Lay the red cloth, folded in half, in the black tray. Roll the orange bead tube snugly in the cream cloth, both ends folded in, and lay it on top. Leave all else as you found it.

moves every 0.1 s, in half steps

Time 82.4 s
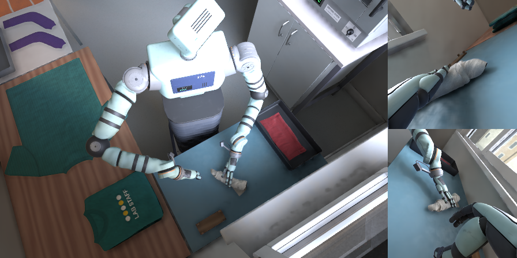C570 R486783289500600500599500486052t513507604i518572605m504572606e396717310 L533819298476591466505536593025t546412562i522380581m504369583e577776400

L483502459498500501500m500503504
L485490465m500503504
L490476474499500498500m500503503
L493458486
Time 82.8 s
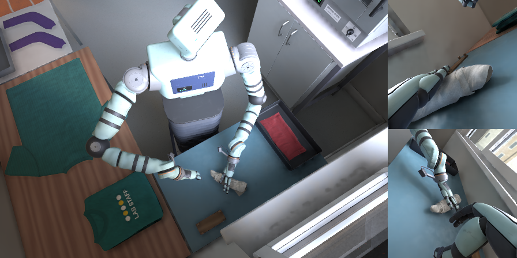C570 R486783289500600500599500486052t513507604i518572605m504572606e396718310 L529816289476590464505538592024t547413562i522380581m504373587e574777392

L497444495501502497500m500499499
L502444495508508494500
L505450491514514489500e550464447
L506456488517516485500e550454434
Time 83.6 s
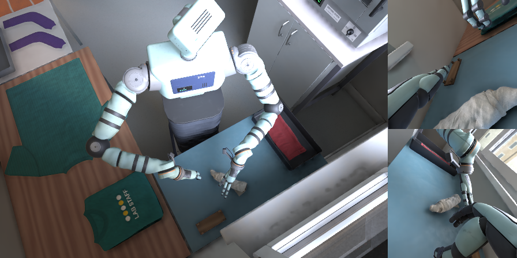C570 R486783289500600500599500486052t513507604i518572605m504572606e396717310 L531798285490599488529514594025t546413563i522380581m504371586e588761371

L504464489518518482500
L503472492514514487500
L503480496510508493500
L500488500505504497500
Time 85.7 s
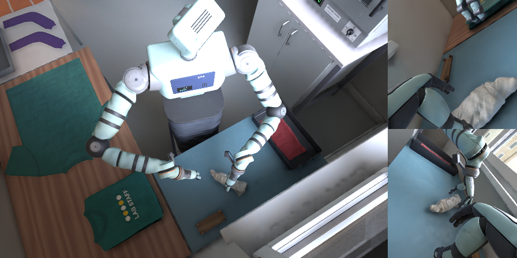C570 R486783289500600500599500486052t513507604i518572605m504572606e396717310 L533800284500600500541500591068t512500605i517421607m504417605e589755363

L502544504t500496500m500505500
L500538504t500496500i500492498m500505500
L501534502t500496500m500505500
L501528502t500496500m500505500
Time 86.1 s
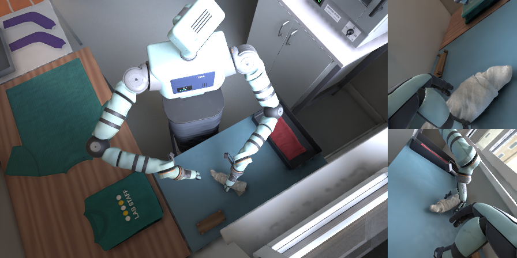C570 R486783289500600500599500486052t513507604i518572605m504572606e396717310 L533809284500600500541500591064t513495605i518415605m504423605e587759365

L499518503t500496500m500505500
L499508503t500496500m500505500
Lt500496500m500505500
Lm500505500
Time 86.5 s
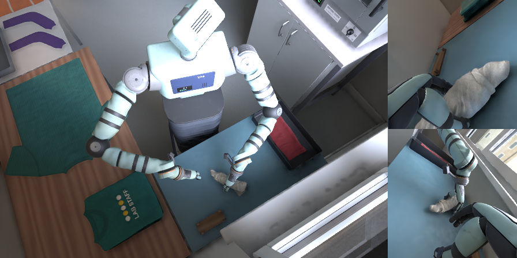C570 R486783289500600500599500486052t513507604i518572605m504572606e396717310 L533811284500600500541500591057t513491605i518413605m504429605e586759365

Lt500497500m499505500
Lt500497500m499505500
Lt500497500m500505500
Lt500497500m500505500
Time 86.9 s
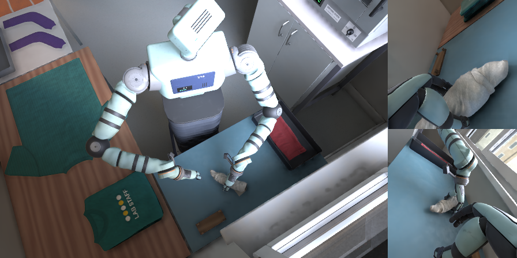C570 R486783289500600500599500486052t513507604i518572605m504572606e396717310 L533811284500600500541500591052t512489605i518413605m503435605e586759365

Lt500497500m500505500
Lt500497500m500505500
Lt500497500m500505500
Lm500505500
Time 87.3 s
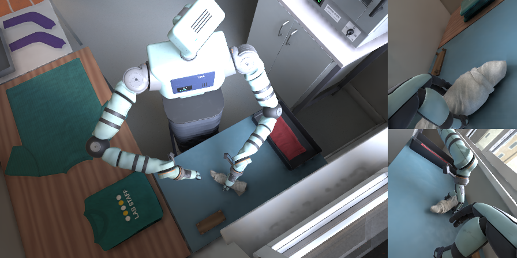C570 R486783289500600500599500486052t513507604i518572605m504572606e396717310 L533811284500600500541500591047t512487605i518413605m503441606e586759365

Lt500497500m500506500
Lm500506500
Lt500496500m500506500
L499496503m500507499
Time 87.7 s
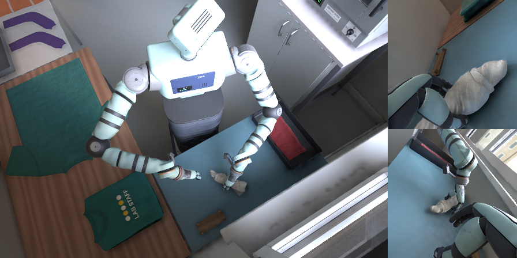C570 R486783289500600500599500486052t513507604i518572605m504572606e396717310 L533811284500600500541500591045t512486605i518413605m503445607e586759365

L501490502m500508499
L501480502t500495500m500508499
L499470503m500508499
L499466503t500496499i500502501m501505498
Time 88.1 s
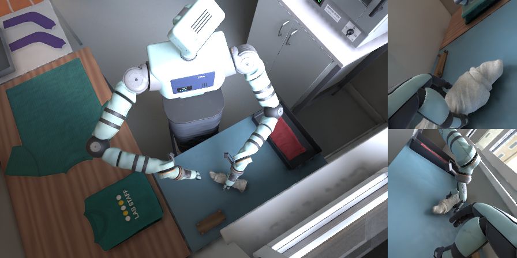C570 R486783289500600500599500486052t513507604i518572605m504572606e396717310 L533808284500600500541500591043t513486605i518413605m503448608e587759365

L501462502t501489498i500507502m501507496
L501466502t501483496i500511502m501509495
L501476502t501482496i500510502m501510495
L500484500
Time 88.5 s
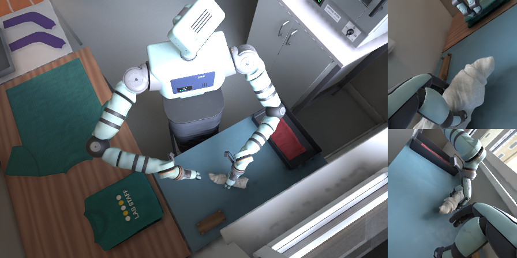C570 R486783289500600500599500486052t513507604i518572605m504572606e396717310 L533802284500600500541500591031t515480604i517424607m504447607e588757364

Li500503501m500511496
L499496503i500502500
hold
hold
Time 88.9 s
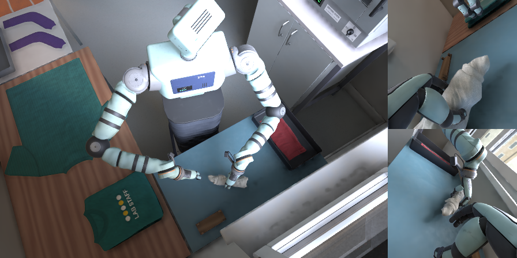C570 R486783289500600500599500486052t513507604i518572605m504572606e396717310 L533801284500600500541500591028t515478603i517427608m502447608e589756364

Lt499488497i500501500m502513495
hold
L509490509500502500500
L520484519500506500500
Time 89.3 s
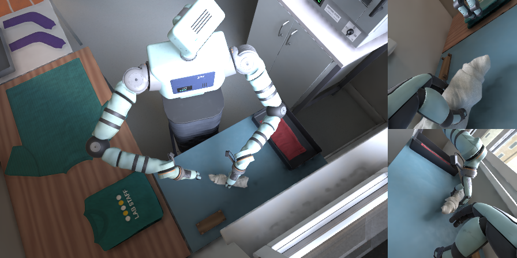C570 R486783289500600500599500486052t513507604i518572605m504572606e396717310 L535800285500600500542500591028t516478604i517428608m503446608e589756364

L539474535500514500500
L555462549500520500500
L565456557500522500500
L570454562500524500500
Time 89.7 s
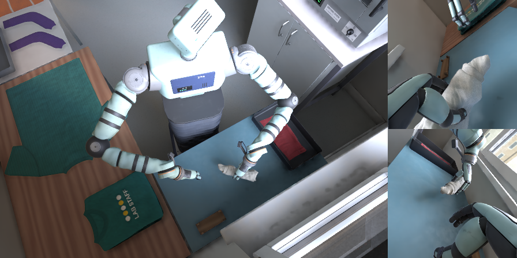C570 R486783289500600500599500486052t513507604i518572605m504572606e396717310 L547793296500600500555500584028t516478604i517428608m503446608e602749373

L573460565500526500500
L575470564500526500500
L576480566503526501500t497504501i500491498m500506498
L577488567503528501500i500492498
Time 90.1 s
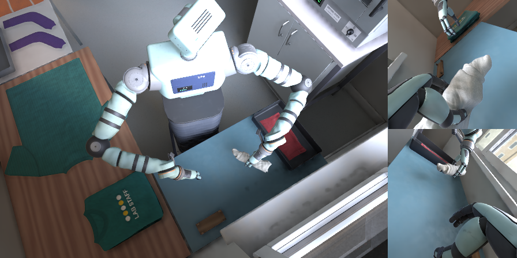C570 R486783289500600500599500486052t513507604i518572605m504572606e396717310 L561788308500600500568500573030t516479604i517426607m503446608e614736387

L579492568500528500500i500494498e528454568
L579494568500526500500i500500499e520460566
L579494568502526499500i500502499
L579492568502528499500i500503500
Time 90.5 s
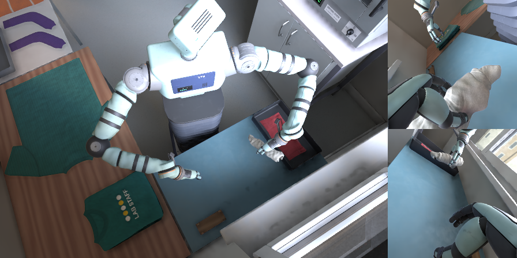C570 R486783289500600500599500486052t513507604i518572605m504572606e396718310 L581787324500600500583500556036t514484605i517423605m503449607e620726402

L577496567502526499500t499499500i500504500
L575500564500524500500i500505500
L571508559500520500500
L567518556502514499500i500504500
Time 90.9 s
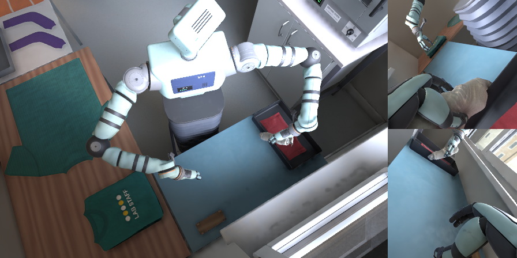C570 R486783289500600500599500486052t513507604i518572605m504572606e396718310 L597789338499600499591501541033t513484605i517428605m503449607e621719412

L559528549502508499500i500505500
L551534542502506499500i500505500
L542542531501506497500i500505500
L531546523i500505500
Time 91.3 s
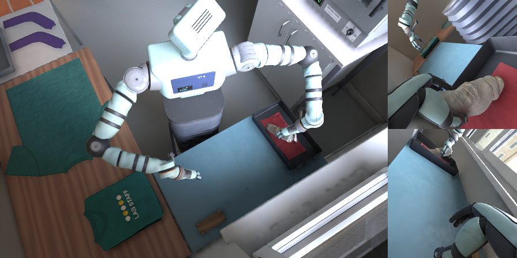C570 R486783289500600500599500486052t513507604i518572605m504572606e396718310 L608798345499600500593501537029t513484605i517433605m503451606e620722416

L524548517i500505500
L520544515500502500500i500505500
L516534515i500505500
L512526512i500505500
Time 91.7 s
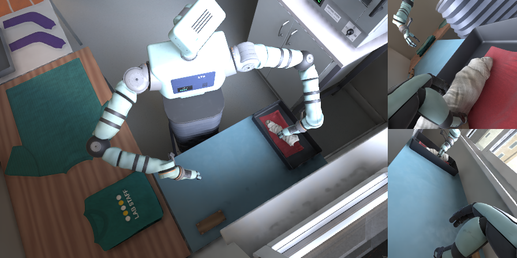C570 R486783289500600500599500486052t513507604i518572605m504572606e396718310 L613808348499600500593501536026t513484605i517439605m503451606e618729415

L509518509i500505500
L506508504i500506500
L501502502i500506500
Li500507499
